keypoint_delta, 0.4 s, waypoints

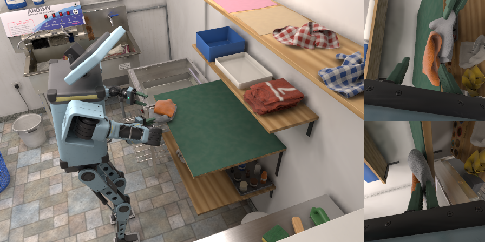R -242 1184 1454, 75 14 65, -11 99 -10, 9. L -298 1120 1585, 94 23 -24, -22 97 6, 62. Base. Camera 2092, -3 64 77, 100 5 0

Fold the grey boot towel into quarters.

R499538498498480500503472504 L500500500500499500500499500 B500500500
